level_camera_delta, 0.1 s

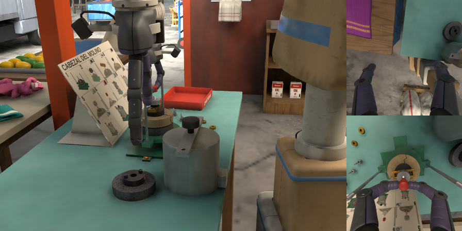R -69 343 1111, 0 100 0, -38 0 -93, 14, tips 0 -17 130, 0 14 131. L -51 193 518, 0 100 0, 4 0 100, 126, tips 0 75 146, 0 -74 147. Base. Camera 522, -1 36 93, 100 3 0

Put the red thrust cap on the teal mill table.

R500494501500499500486t500519486i500470476 L500500500500500500500
